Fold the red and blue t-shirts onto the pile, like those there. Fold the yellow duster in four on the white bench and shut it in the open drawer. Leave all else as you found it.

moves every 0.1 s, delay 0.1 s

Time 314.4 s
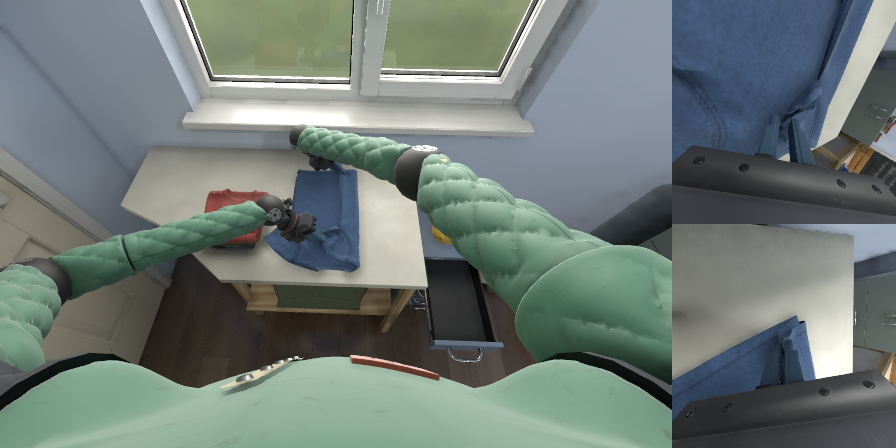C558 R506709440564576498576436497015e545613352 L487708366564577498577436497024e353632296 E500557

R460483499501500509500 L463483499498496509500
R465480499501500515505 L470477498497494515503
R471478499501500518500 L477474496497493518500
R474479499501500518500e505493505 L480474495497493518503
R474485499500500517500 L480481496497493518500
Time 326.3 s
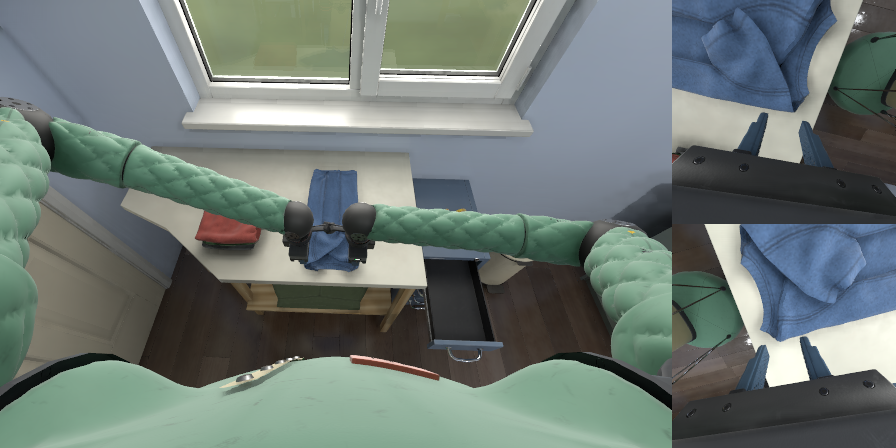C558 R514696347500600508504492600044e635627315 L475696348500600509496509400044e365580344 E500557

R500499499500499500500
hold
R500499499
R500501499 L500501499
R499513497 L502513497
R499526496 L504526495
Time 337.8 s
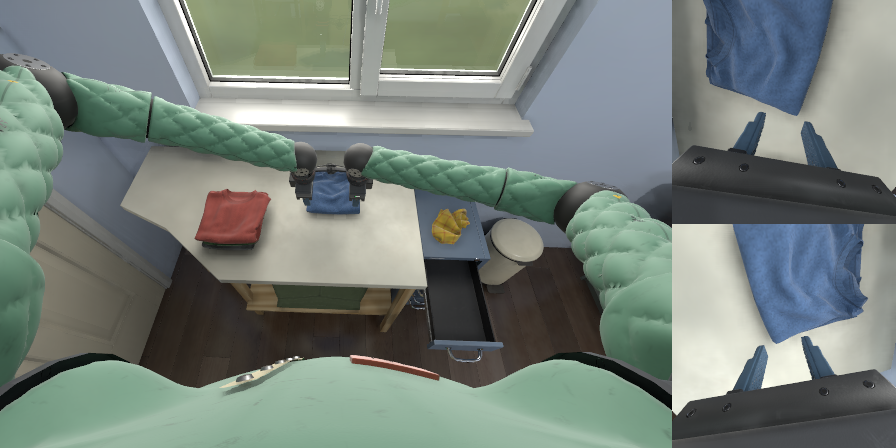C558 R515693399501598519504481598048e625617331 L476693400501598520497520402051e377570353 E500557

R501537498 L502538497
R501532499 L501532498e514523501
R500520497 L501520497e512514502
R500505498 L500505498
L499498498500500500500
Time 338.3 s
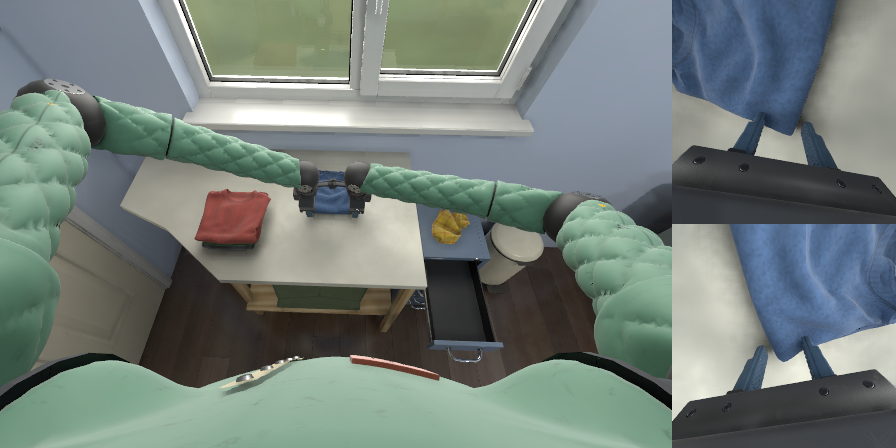C558 R516709398501598519503481598048e623622328 L477709399500598519497519402051e381579353 E500557

hold
hold
hold
hold
R500500499 L500500499
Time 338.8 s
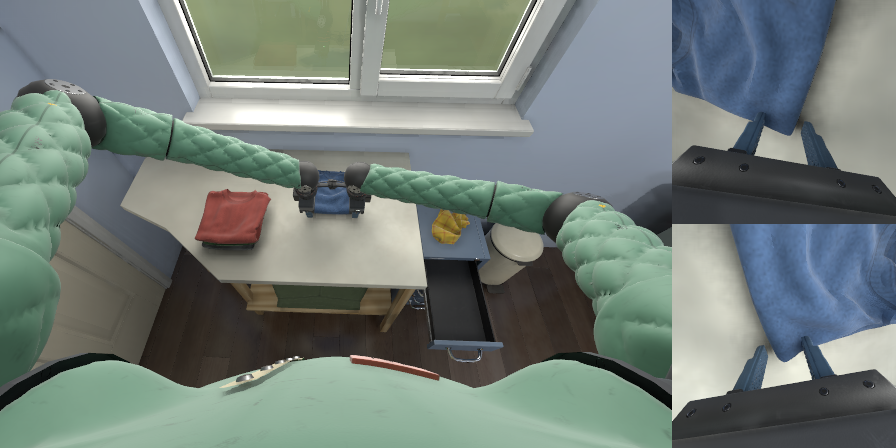C558 R516709398501598519503481598048e623622328 L476709399500598519497519402051e381579353 E500557

R500501499
R500501499 L500499499
R500500499 L500499500
R500501499500500500495 L500499500500500500493
R500501500
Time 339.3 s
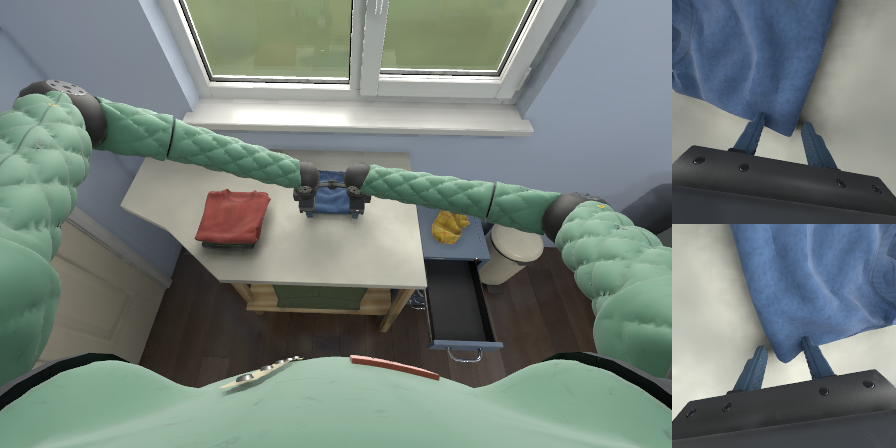C558 R516710398500598519503481598048e622623328 L477710400500598519497519402051e381579353 E500557

R501501501500500500489 L500499500500500500487
L500500500
R500499500500500500492 L500500500500500500493
R500500501 L500499500
R500500501500500500493 L500499501500500500492
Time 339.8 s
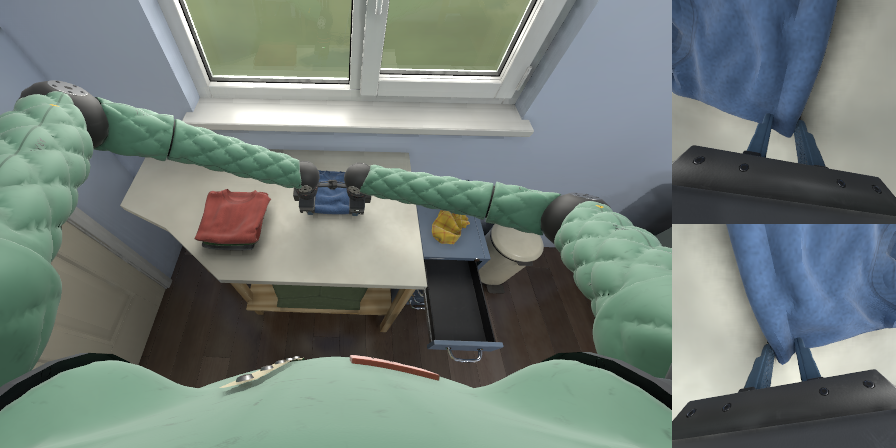C558 R516711399500598519503481598030e622623328 L477710400501598519497519402031e382579353 E500557

R500500500
R500500500500500500493 L500500500500500500494
R500500501 L500500500
R500501501500500500491 L500500501500500500491
R500501502500500500491 L500500502500500500491
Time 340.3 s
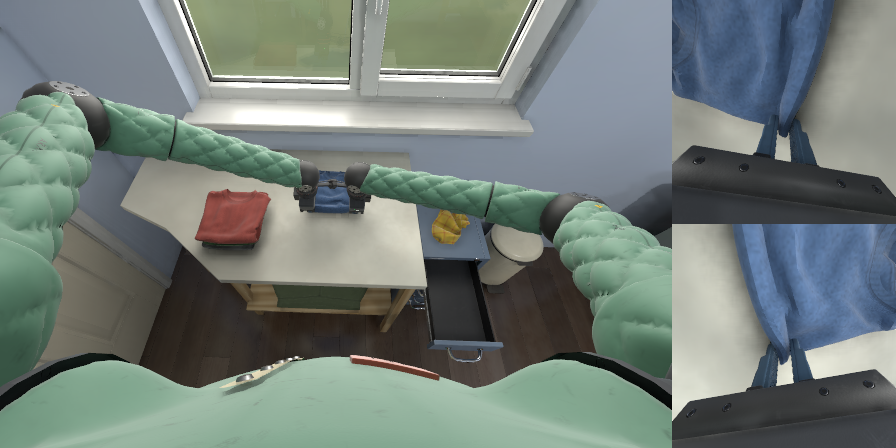C558 R516711400500598519503481598012e622623329 L477711401501598519497519402010e382580354 E500557

R500502502500500499494 L500500502500500500495
R500501502500500499494 L500500501501500500495
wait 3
L500500500
hold
hold
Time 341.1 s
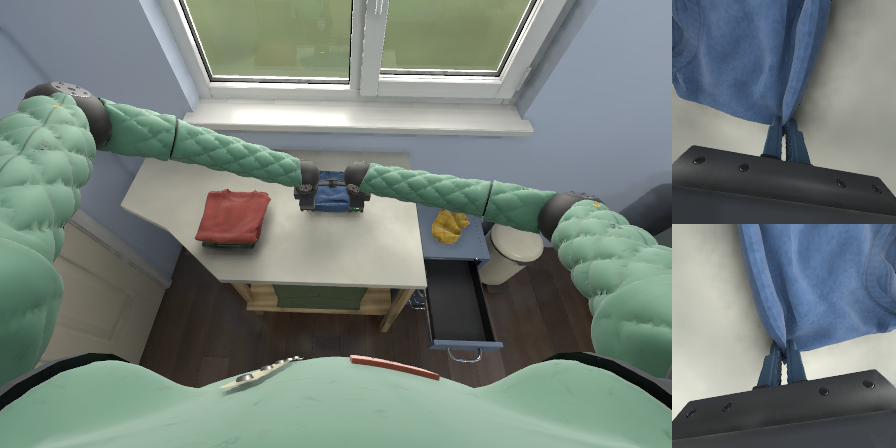C558 R516711402501598519503481598009e621623330 L477711402501598519497519402007e383580354 E500557

R501490504503500500500 L500489504502500500500
R501478509506500500500 L500477510505500500500
R501465513509500500500 L500466515509500500500
R501457516510501500500 L500459516510500500500e495481502
R501453519 L500455519e498476504
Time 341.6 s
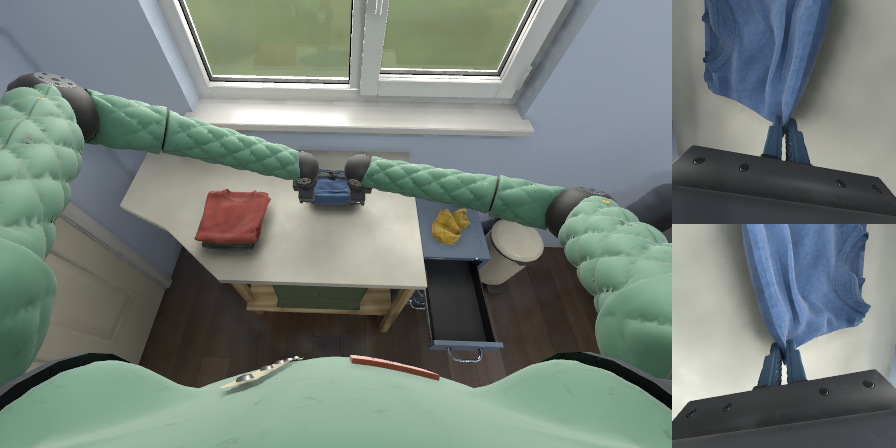C558 R516701406501596529503471596008e623620329 L477700407501596528497528404007e380576353 E500557

R500455520501500500500 L501456521e503476506
R501457522498500500500 L501458522498500500500
R501458522496500500500 L501458523496500500500
R500458520495500500500 L500458520495500501500
R498455519495500500500e488478520 L499455518495500501500e507478505
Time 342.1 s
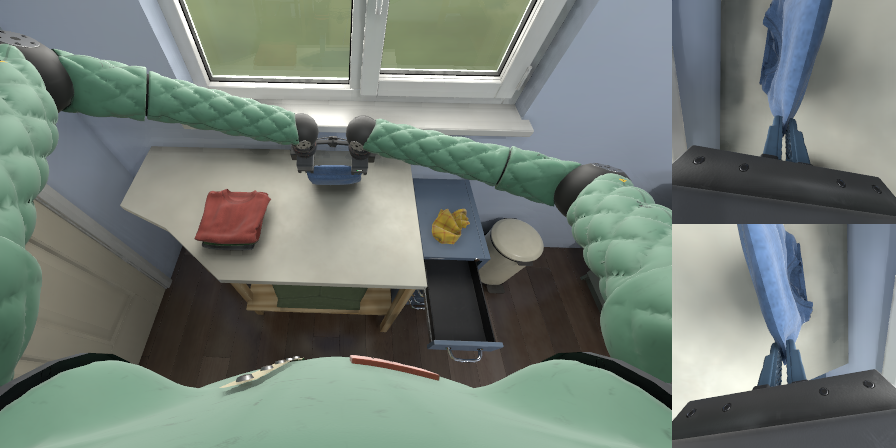C558 R517677418501596528504472596008e624610336 L477677419501596527497527404007e378562355 E500557

R493455516495500500500 L494455516495500500500e503479503
R488454514495500500500 L488454515494500500500e500481501
R483461509495500500500 L482461510495500500500e495486498
R478467505496500500500 L478467505496500500500e490490496
R469473502497500500500e482496510 L468473502497500500500e484493491
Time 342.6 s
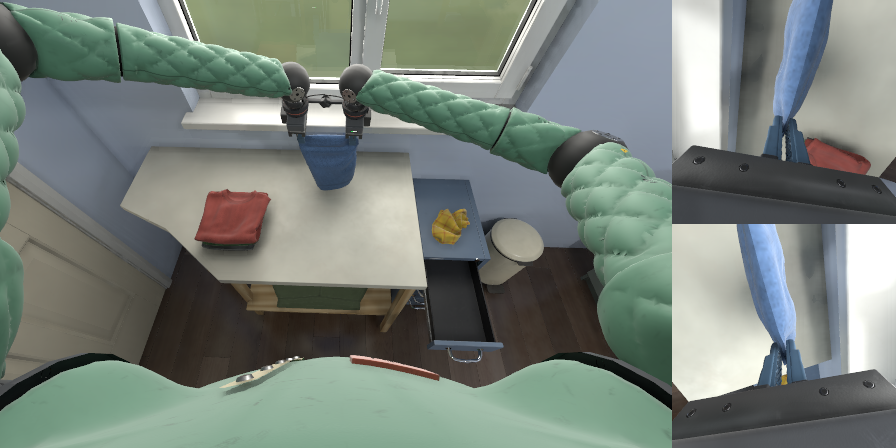C558 R511655426500598518504482598008e618598345 L471654427500598518497518402007e375548354 E500557

R460477501498500500500e460495520 L460477501498500500500e479494488
R453482501498500499500 L454482500498500500500e476496485
R450483501 L451485501
R452491500499500500500 L451490500499500500500
R453493500 L453493500499500501500e480502485
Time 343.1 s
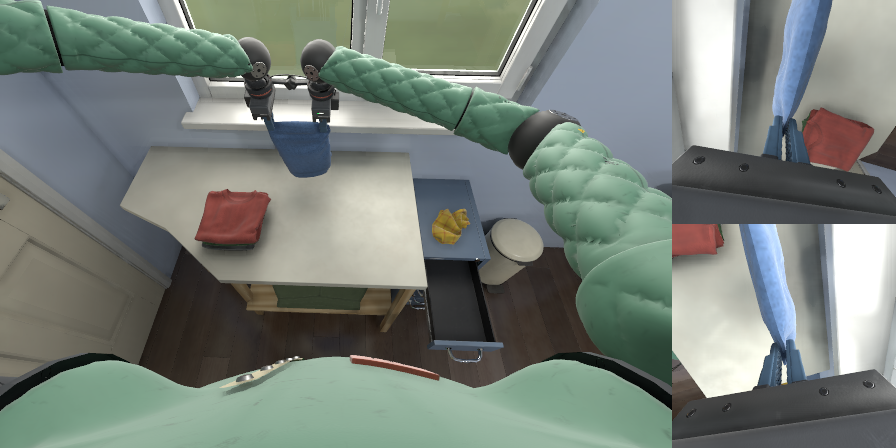C558 R487645427500599514503486599008e600595355 L448644428501599514496514401007e360542344 E500557

R456495499 L457495500e484501487
R456496499 L457496499e483505486
R457497498 L456497497e483505485
R454496497 L454496497
R454497496 L454497496
